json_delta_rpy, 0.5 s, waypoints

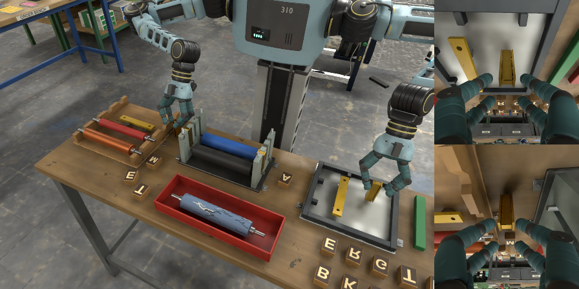R 440 -196 899, 44 -2 -90, 3 100 0, 26, tips 19 -22 130, 19 20 130, -19 19 130, -19 -20 129. L 430 412 904, 43 2 -90, -3 100 1, 36, tips 18 26 131, 19 -27 131, -19 -24 131, -19 24 131. Base. Camera 1025 273 1469, -65 -35 -67, -46 89 -1

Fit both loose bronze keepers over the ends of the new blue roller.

{"right": {"position": {"x": 0.2, "y": -0.3, "z": 0.5}, "grip": 0.17, "thumb": {"thumb_x": 0.0, "thumb_y": 4.6, "thumb_z": 1.5}, "index": {"index_x": 0.0, "index_y": -3.1, "index_z": 1.1}, "middle": {"middle_x": 0.0, "middle_y": -2.9, "middle_z": 1.0}, "ring": {"ring_x": 0.0, "ring_y": 2.5, "ring_z": 1.7}}, "left": {"position": {"x": -0.4, "y": -0.4, "z": 0.7}, "grip": 0.15, "thumb": {"thumb_x": 0.0, "thumb_y": -8.9, "thumb_z": -0.9}, "index": {"index_x": 0.0, "index_y": 11.4, "index_z": -1.5}, "middle": {"middle_x": 0.0, "middle_y": 9.8, "middle_z": -1.4}, "ring": {"ring_x": 0.0, "ring_y": -8.4, "ring_z": -1.0}}, "base": {"forward": 0.1, "left": 0.0, "turn_left": 0.0}}
